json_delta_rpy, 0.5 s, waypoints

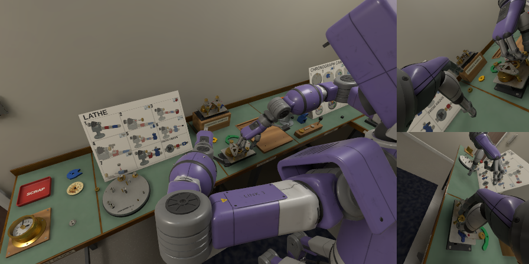R 434 62 75, 0 -1 -100, 27 96 -1, 19, tips 15 30 124, 24 64 125, 6 64 125, -11 42 57. L 493 247 120, 41 -20 -89, -75 48 -45, 96, tips 15 12 123, 24 -105 124, 6 -106 125, -10 -40 66. Base. Camera 0 539 713, 66 -34 -67, -45 -89 0

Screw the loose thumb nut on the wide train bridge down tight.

{"right": {"position": {"x": 1.7, "y": 1.0, "z": 0.8}, "rotation": {"roll": 0.2, "pitch": 0.4, "yaw": 49.4}, "grip": 0.22, "thumb": {"thumb_x": 0.0, "thumb_y": -1.2, "thumb_z": 0.0}, "index": {"index_x": 0.0, "index_y": 1.0, "index_z": 0.0}, "middle": {"middle_x": 0.0, "middle_y": -0.2, "middle_z": 0.1}, "ring": {"ring_x": 1.2, "ring_y": -1.6, "ring_z": 8.2}}, "left": {"position": {"x": -0.3, "y": -0.1, "z": -0.2}, "rotation": {"roll": 0.4, "pitch": -0.4, "yaw": 0.2}, "thumb": {"thumb_x": -0.1, "thumb_y": -0.3, "thumb_z": 0.1}, "index": {"index_x": -0.4, "index_y": -0.1, "index_z": -0.1}, "middle": {"middle_x": -0.6, "middle_y": 0.0, "middle_z": 0.0}, "ring": {"ring_x": 0.0, "ring_y": 0.0, "ring_z": -0.1}}, "base": {"forward": 0.4, "left": 0.1, "turn_left": 0.0}}
